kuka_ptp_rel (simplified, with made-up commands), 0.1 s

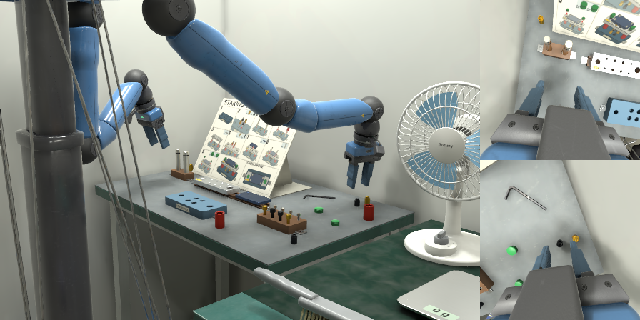R joints 9 45 46 10 -90 -84, 685 -271 73, 5 17 -98, 97 -26 0, 40. L joints 26 -12 139 9 -109 -21, 372 320 144, 34 0 -94, 1 -100 0, 61. Torso joints 690. Base. Camera -602 -1268 511, 62 75 -23, 77 -64 0

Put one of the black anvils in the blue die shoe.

R: PTP_REL {A1 0.00, A2 -0.05, A3 -0.20, A4 0.00, A5 0.26, A6 -0.05}
L: PTP_REL {A1 0.04, A2 -0.22, A3 -0.17, A4 0.00, A5 0.39, A6 -0.09}
SET_torso({t1 1.8})
